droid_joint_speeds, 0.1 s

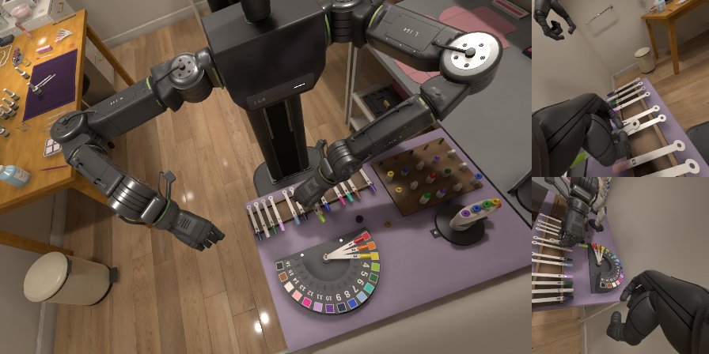R joints 71 87 -67 123 100 -58 -15, 424 -294 214, 0 0 -100, 67 74 0, 10, tips 15 23 91, 15 56 91, 5 37 62, -8 34 55, -18 32 50. L joints 94 27 -120 117 78 -26 20, 355 -38 74, -18 -3 -98, -23 97 1, 0, tips 14 -29 91, 15 -47 92, 6 -36 59, -8 -35 52, -18 -33 48. Torso joints 694. Base. Camera 684 -107 809, -51 -2 -86, 30 93 -20

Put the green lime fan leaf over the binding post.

[0.00, 0.01, 0.00, 0.00, 0.00, 0.01, -0.01, 0.87, 0.000, 0.000, 0.000, 0.000, 0.000, 0.000, 0.000, 0.000, 0.000, 0.000, 0.000, 0.000, 0.000, 0.000, 0.000, -0.19, -0.02, 0.29, -0.53, -0.49, -0.33, 1.05, 1.00, 0.000, 0.000, 0.000, 0.000, 0.000, 0.000, 0.000, 0.000, 0.000, 0.000, 0.000, 0.000, 0.000, 0.000, 0.000, 0.001, 0.000, 0.000, 0.00]
